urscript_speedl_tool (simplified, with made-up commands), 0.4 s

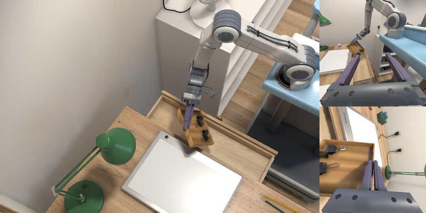R 44 1371 596, -21 50 -84, -55 -77 -33, 5. L 553 1217 395, -65 18 74, 73 -13 67, 80. Camera 1630, -4 89 45, 100 5 0

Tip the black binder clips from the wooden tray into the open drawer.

right: speedl(in_tool([0.064, -0.047, -0.009, -0.16, 0.15, -0.69]), a=5)
right: rq_move(255)
left: speedl(in_tool([0.000, 0.000, 0.000, 0.00, 0.00, 0.00]), a=5)
left: rq_move(0)
